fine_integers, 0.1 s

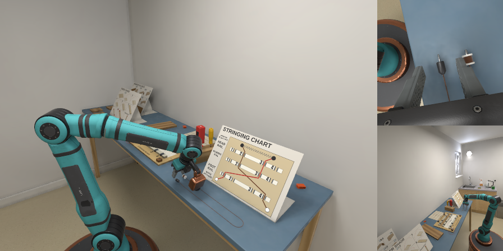R 362 -203 53, 13 45 -88, 96 -28 0, 46. Base. Camera -344 -758 662, 76 54 -36, 58 -81 2
36153,-20255,5255,-22370,-16723,-5590,4592,0,0,0

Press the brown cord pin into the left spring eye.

36120,-20288,4334,-22414,-16707,-5512,4592,16,14,0
